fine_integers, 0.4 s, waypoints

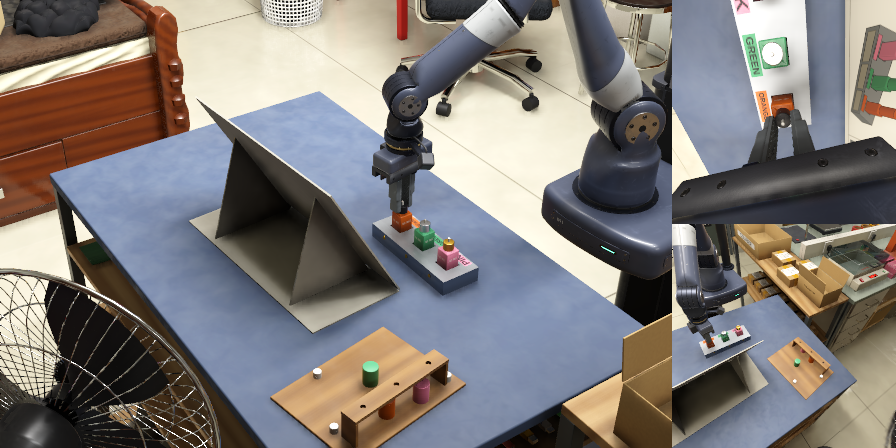R 443 -195 86, 0 0 -100, 100 8 0, 19. Base. Camera 1507 997 1150, -50 -65 -57, -79 61 -1
44312,-19494,8557,21326,23057,-39,1877,0,0,0

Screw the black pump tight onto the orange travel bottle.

44216,-19251,8135,28988,12370,-46,0,10,5,0
